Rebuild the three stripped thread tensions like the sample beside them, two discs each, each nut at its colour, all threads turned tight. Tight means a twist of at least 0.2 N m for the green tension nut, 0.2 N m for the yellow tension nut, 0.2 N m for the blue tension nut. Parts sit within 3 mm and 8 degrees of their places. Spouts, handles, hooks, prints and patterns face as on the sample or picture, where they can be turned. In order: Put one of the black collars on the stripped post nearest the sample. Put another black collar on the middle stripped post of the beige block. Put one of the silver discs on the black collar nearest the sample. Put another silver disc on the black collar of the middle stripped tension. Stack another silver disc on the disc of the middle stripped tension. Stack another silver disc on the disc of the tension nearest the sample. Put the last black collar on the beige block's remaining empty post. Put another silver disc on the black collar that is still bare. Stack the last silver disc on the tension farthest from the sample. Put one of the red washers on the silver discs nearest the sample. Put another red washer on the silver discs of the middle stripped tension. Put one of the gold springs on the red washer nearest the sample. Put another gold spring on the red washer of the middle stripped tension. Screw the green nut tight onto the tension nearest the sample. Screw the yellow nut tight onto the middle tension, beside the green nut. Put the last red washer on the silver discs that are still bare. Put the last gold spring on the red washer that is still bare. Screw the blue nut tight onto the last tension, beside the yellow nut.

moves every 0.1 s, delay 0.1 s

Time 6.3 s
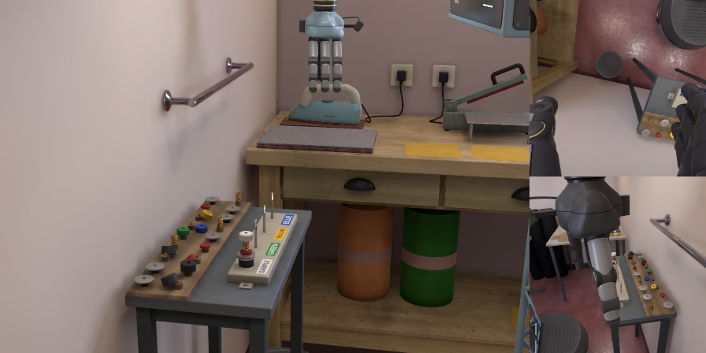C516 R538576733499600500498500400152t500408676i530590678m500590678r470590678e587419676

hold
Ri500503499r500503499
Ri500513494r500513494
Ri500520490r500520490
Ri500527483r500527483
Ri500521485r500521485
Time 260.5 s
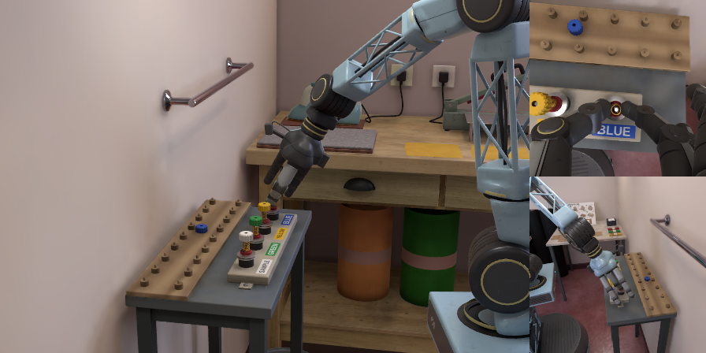C516 R505635664452587509517500599011t500480676i530595676m500513679r470594677e602517580

Rt500499500
R500499500500498500500t500499500
R500497500t500498500m500501500
R500493500t500494499i500502499m500505499r500502499
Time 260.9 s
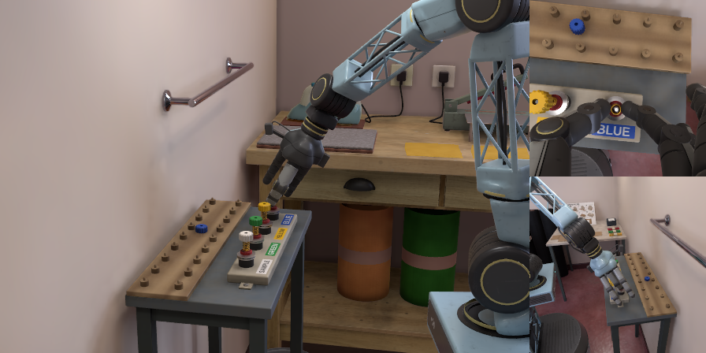C516 R505634664452587507514499599013t500478676i530595676m500515679r470594677e602517580

R497489499500501500500t500492499i500515492m500511499r500516492
R486489494499506499500t500490500i500520489m500513500r500522487
R473492489499512497500t500489500i500519488m500513500r500520486
R464496485499516496500t500490500i500514490m500511500r500512491
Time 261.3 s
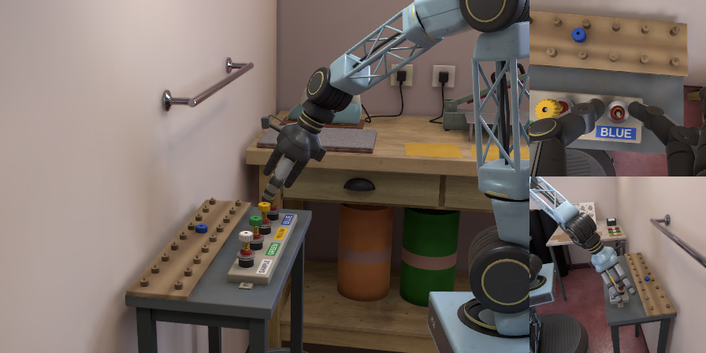C516 R500630662454588510522500597036t500468676i530614666m500528678r470614665e602517579

R462498484499518497500t500494500i500510492r500510492
R463501485499518498500t500498500
R462503485500518498500t500501500i500503497m500501500
R462504485500518498500t500501500
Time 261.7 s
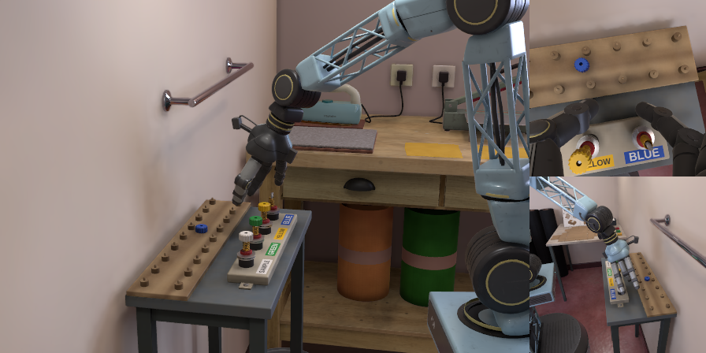C516 R485630656461590520546500589048t500463676i530624658m500534678r470623658e594518578

R461505483501519499500i500502498r500501499
R460507483501519500500
R462511485501518500500
R468514487501516500500
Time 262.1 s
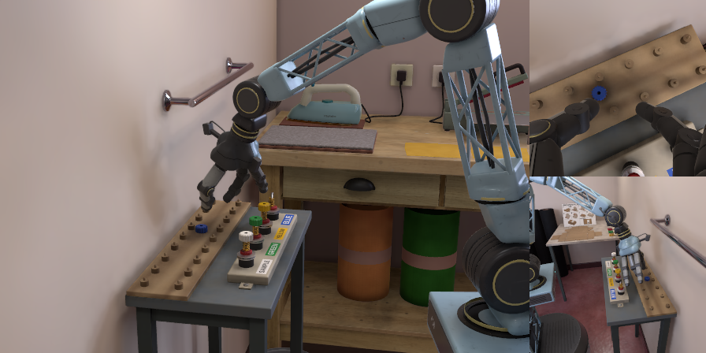C516 R469633649469590529567499574048t500463676i530623659m500534678r470624657e579521575

R479514492501510500500
R490511496501504501500
R499507500
R501503500
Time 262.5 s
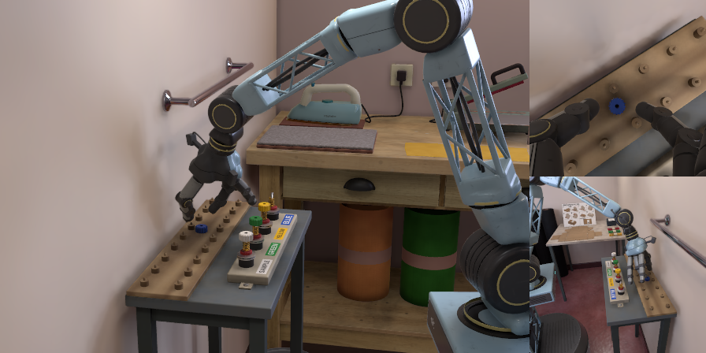C516 R464638647471590533574499568048t500463676i530623659m500534678r470624657e571523572

R501500500500500500500
R500500500
hold
R500503500t500503500i500502498m500497500
R500509501t500505500m500495500
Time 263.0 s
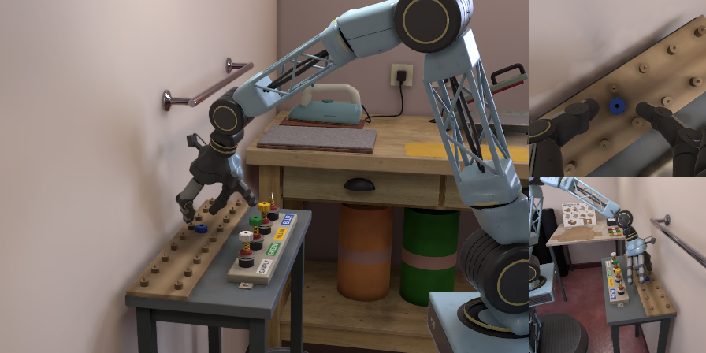C516 R464639647471590533574499568047t500464676i530623659m500534678r470624657e571523572

R500514501t500505500
R499516501t500505500m500495500
R500513500t500505500m500495500
R500509500t500505500
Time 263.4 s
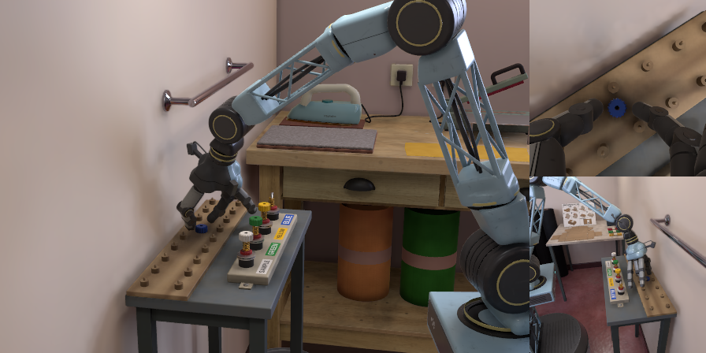C516 R463644648472590533574499568034t500470676i530622659m500527678r470624657e568524572

R500504500t500505500m500496500
Rt500505500m500496500
Rt500505500m500496500
Rt500505500m500495500
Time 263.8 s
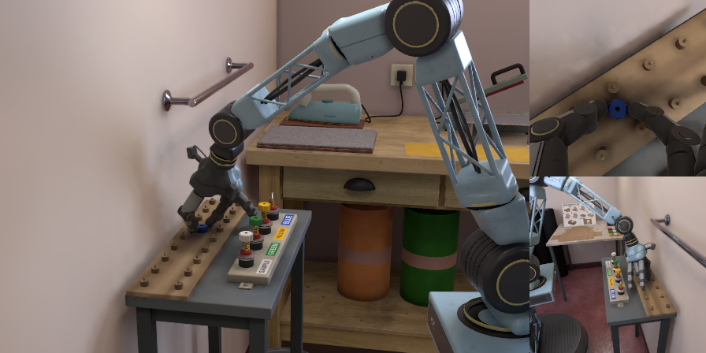C516 R463645648471590533574499568025t500475676i530622659m500524678r470624657e568525572

Rt500502499i500502498m500495498r500499501
Rt500505498i500499501m500490496r500494505
R500501500t500508496i500495504m500485494r500493506
Rt500509497i500492506m500487496r500492506
Rt500510497i500491507m500487496r500492506
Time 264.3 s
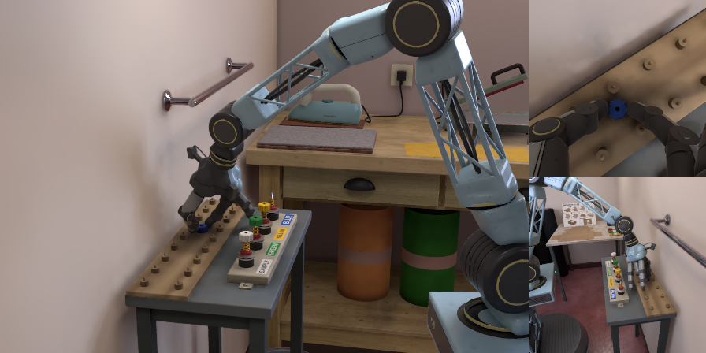C516 R463646648471590533574499568023t500476675i530618663m500522677r470619662e567525572

R501497500i500492506r500492506
R501490500t500509497i500492505m500486495r500492505
R504481502500495498500i500497502r500492505
R509474504499486494500i500497502r500492505
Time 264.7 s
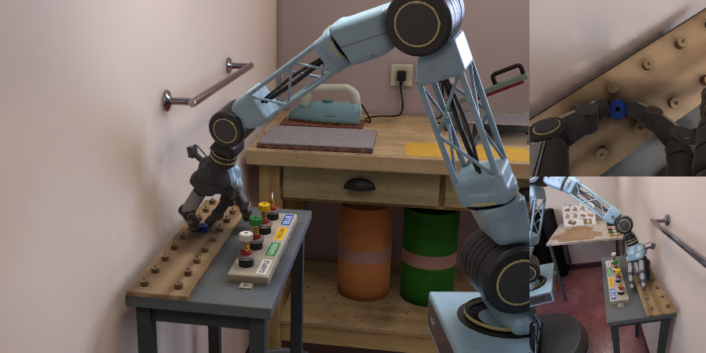C516 R464643647471590533573498568023t500476675i530607670m500522677r470609669e570524572

R515473508498478491500i500496502r500492505
R518477509497473491500i500497502r500492504
R519483509496471491500i500498501r500494503
R520486509496471492500i500497501r500495502
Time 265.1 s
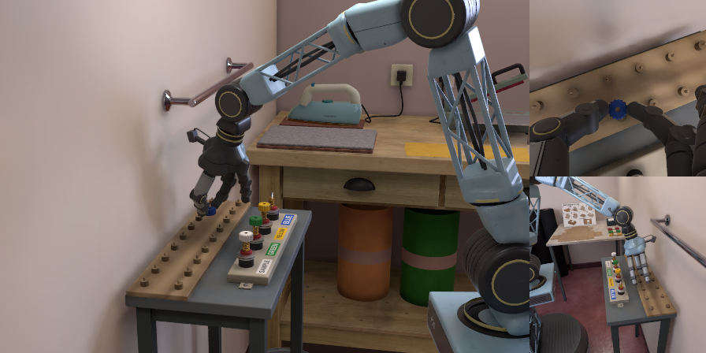C516 R470634650473594522548493587023t500476675i530605672m500522677r470599674e578521579

R520488509496471493500i500498501r500496502
R520489510496470494500i500497501
R520491510495469495500i500496502
R520492510495469496500
